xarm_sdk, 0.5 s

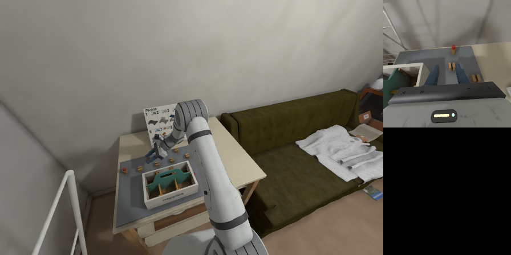R 586 296 117, -14 84 -53, 99 17 0, 40. Base. Camera 9 134 782, 77 -14 -62, -18 -98 0
arm.set_servo_cartesian([585.5, 296.2, 117.5, -179.8, -58.0, 99.3])
arm.set_gripper_position(310)
base.move(0.0, 0.0, 0.0)

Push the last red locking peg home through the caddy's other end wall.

arm.set_servo_cartesian([595.3, 410.8, 94.3, -180.9, -58.3, 100.3])
